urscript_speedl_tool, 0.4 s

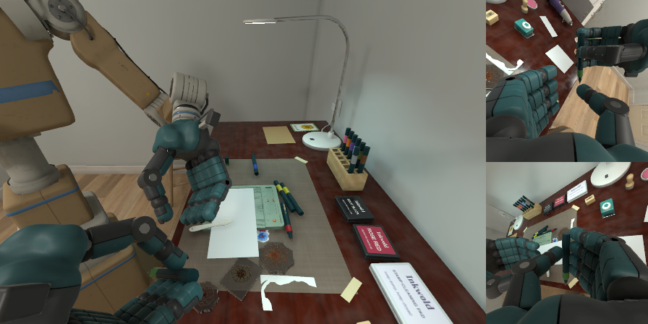R -108 280 166, 72 56 40, 1 57 -82, 10, tips 0 -21 179, 43 16 184, 14 16 184, -14 16 184, -43 16 184. L -120 285 298, 4 62 -78, -74 -51 -44, 38, tips 0 33 180, 43 -30 183, 14 -30 183, -14 -30 183, -43 -30 183. Camera 485, -1 52 85, 100 2 0

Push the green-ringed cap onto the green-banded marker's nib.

speedl(in_tool([0.000, 0.001, 0.001, 0.00, 0.00, 0.07]), a=5) # right
rq_move(255) # right
set_thumb([0.000, 0.000, 0.000]) # right
set_index([0.000, 0.000, 0.000]) # right
set_middle([0.000, 0.000, 0.000]) # right
set_ring([0.000, 0.000, 0.000]) # right
set_little([0.000, 0.000, 0.000]) # right
speedl(in_tool([-0.133, -0.175, -0.157, 0.39, -0.29, 0.25]), a=5) # left
rq_move(194) # left
set_thumb([0.000, 0.000, 0.000]) # left
set_index([0.000, 0.000, 0.000]) # left
set_middle([0.000, 0.000, 0.000]) # left
set_ring([0.000, 0.000, 0.000]) # left
set_little([0.000, 0.000, 0.000]) # left
